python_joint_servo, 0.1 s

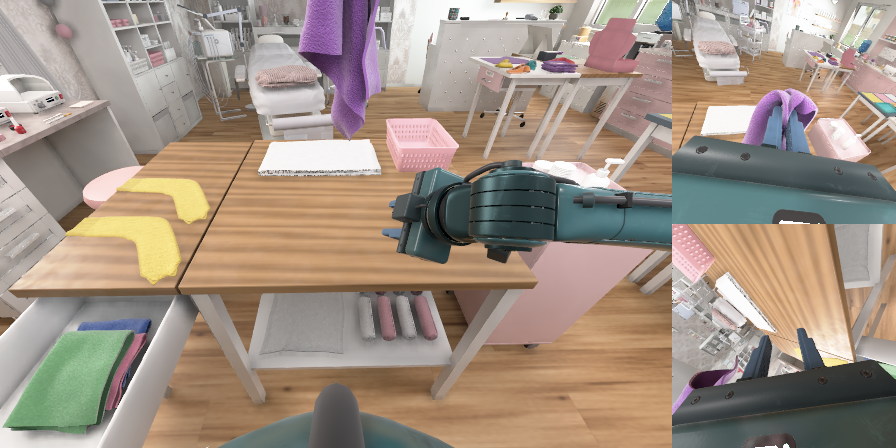R joints 89 49 -85 136 46 -74 12, 453 -94 1006, 72 28 -63, -69 27 -67, 36. L joints 136 18 -95 83 71 -58 -117, 569 -14 1373, 92 -30 -25, -30 -95 2, 7. Torso joints 343. Base. Head 0 40. Camera 114 0 1280, 77 0 -64, 0 -100 0
right.servo_j([1.561, 0.858, -1.478, 2.378, 0.801, -1.293, 0.203])
right.gripper.move(0.036)
left.servo_j([2.380, 0.322, -1.652, 1.444, 1.246, -1.011, -2.046])
left.gripper.move(0.007)
torso.move(0.343)
base.move(0.000, 0.000, 0.000)
head.move(0.002, 0.700)

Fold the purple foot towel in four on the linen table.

right.servo_j([1.520, 0.862, -1.459, 2.377, 0.668, -1.260, 0.296])
left.servo_j([2.388, 0.293, -1.664, 1.422, 1.228, -1.042, -2.012])
left.gripper.move(0.006)
